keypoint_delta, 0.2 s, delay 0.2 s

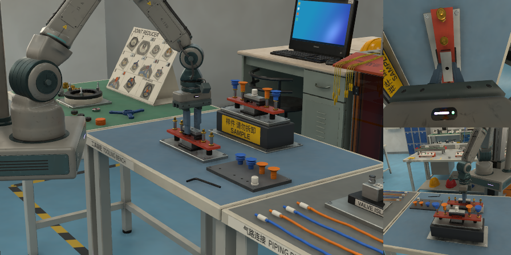R 0 523 1878, 0 100 -1, -85 0 -53, 24. Base. Camera 591, 0 27 96, 100 0 0

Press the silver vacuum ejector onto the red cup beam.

R500505500480500488519500512 B500500500
